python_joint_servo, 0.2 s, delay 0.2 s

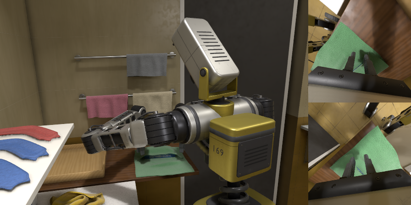R joints 83 28 -92 113 81 -88 38, 367 -61 78, 1 0 -100, -73 68 -1, 28. L joints 68 36 -70 102 74 -99 -19, 439 142 80, 0 -1 -100, 98 18 0, 26. Torso joints 411. Base. Camera -528 501 571, 89 -41 -23, -42 -91 -3
right.servo_j([1.443, 0.492, -1.597, 1.972, 1.421, -1.536, 0.660])
right.gripper.move(0.028)
left.servo_j([1.179, 0.635, -1.219, 1.781, 1.286, -1.732, -0.325])
left.gripper.move(0.026)
torso.move(0.411)
base.move(0.000, 0.000, 0.000)

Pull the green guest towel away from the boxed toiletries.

right.servo_j([1.429, 0.437, -1.621, 2.073, 1.399, -1.540, 0.575])
left.servo_j([1.137, 0.750, -1.234, 2.002, 1.301, -1.728, -0.475])
left.gripper.move(0.029)
